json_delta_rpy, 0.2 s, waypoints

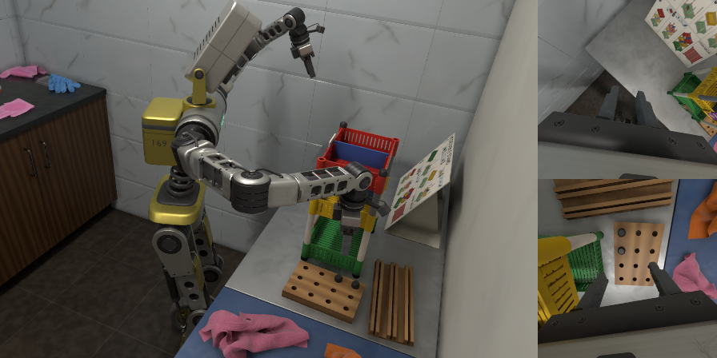R 492 -335 187, 4 0 -100, -15 -99 0, 72. L 407 331 443, 41 8 -91, 18 -98 0, 30. Base. Camera 230 -1265 936, 3 85 -52, 100 1 9

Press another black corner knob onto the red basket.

{"right": {"position": {"x": 7.7, "y": 12.3, "z": -49.0}, "rotation": {"roll": 0.3, "pitch": 1.8, "yaw": 0.0}}, "left": {"position": {"x": 0.1, "y": 0.0, "z": -0.3}}, "base": {"forward": 0.0, "left": 0.1, "turn_left": 0.0}}
